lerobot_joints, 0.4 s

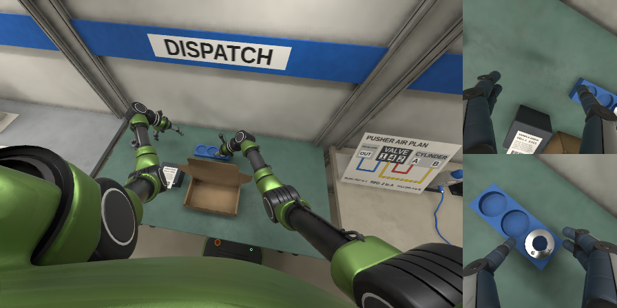R joints -28 28 53 46 -70 47, 607 162 932, 44 33 -84, 72 -69 10, 74, tips 0 -47 146, 12 44 146, -12 44 147. L joints 33 28 69 42 -97 80, 600 467 996, 13 4 -99, 36 -93 1, 122, tips 0 70 146, 12 -69 147, -12 -69 147. Torso joints 789. Base. Camera 101 16 1778, 49 9 -87, 19 -98 0
{"right_j1.pos": -28.3, "right_j2.pos": 28.1, "right_j3.pos": 52.8, "right_j4.pos": 45.7, "right_j5.pos": -70.5, "right_j6.pos": 46.7, "right_grip.pos": 58, "right_thumb_x.pos": 0.0, "right_thumb_y.pos": -47.2, "right_thumb_z.pos": 145.7, "right_index_x.pos": 11.5, "right_index_y.pos": 43.5, "right_index_z.pos": 146.3, "right_middle_x.pos": -11.5, "right_middle_y.pos": 43.9, "right_middle_z.pos": 146.7, "left_j1.pos": 33.1, "left_j2.pos": 27.6, "left_j3.pos": 69.1, "left_j4.pos": 41.5, "left_j5.pos": -96.9, "left_j6.pos": 80.5, "left_grip.pos": 97, "left_thumb_x.pos": 0.0, "left_thumb_y.pos": 70.0, "left_thumb_z.pos": 146.4, "left_index_x.pos": 11.5, "left_index_y.pos": -69.4, "left_index_z.pos": 147.3, "left_middle_x.pos": -11.5, "left_middle_y.pos": -69.4, "left_middle_z.pos": 147.3, "t1.pos": 789.3, "forward.pos": 0.0, "left.pos": 0.0, "turn_left.pos": 0.0}

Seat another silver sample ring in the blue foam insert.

{"right_j1.pos": -28.3, "right_j2.pos": 28.1, "right_j3.pos": 53.1, "right_j4.pos": 45.6, "right_j5.pos": -70.8, "right_j6.pos": 47.0, "right_grip.pos": 57, "right_thumb_x.pos": 0.0, "right_thumb_y.pos": -45.2, "right_thumb_z.pos": 145.7, "right_index_x.pos": 11.5, "right_index_y.pos": 43.6, "right_index_z.pos": 146.3, "right_middle_x.pos": -11.5, "right_middle_y.pos": 44.5, "right_middle_z.pos": 146.7, "left_j1.pos": 44.8, "left_j2.pos": 10.7, "left_j3.pos": 92.0, "left_j4.pos": 42.6, "left_j5.pos": -99.8, "left_j6.pos": 76.6, "left_grip.pos": 88, "left_thumb_x.pos": 0.0, "left_thumb_y.pos": 64.2, "left_thumb_z.pos": 147.5, "left_index_x.pos": 11.5, "left_index_y.pos": -65.6, "left_index_z.pos": 148.2, "left_middle_x.pos": -11.5, "left_middle_y.pos": -65.6, "left_middle_z.pos": 148.2, "t1.pos": 789.4, "forward.pos": -0.1, "left.pos": 0.0, "turn_left.pos": 0.0}
